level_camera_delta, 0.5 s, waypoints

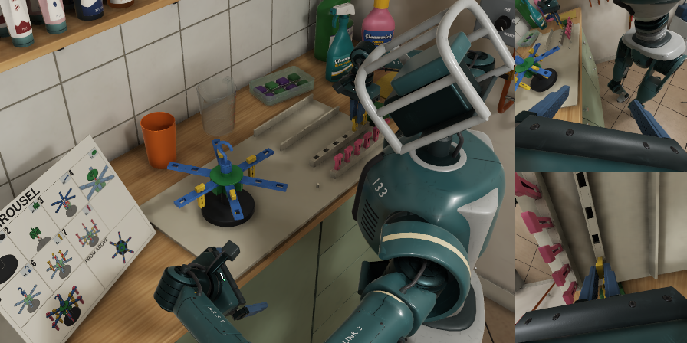R 289 1013 1500, 0 100 0, -74 0 67, 12. L -27 906 782, 53 59 61, 48 38 -79, 110. Base. Camera 1091, 0 63 78, 100 0 0

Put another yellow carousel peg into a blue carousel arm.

R498476498499501500488 L500500500 B500500500
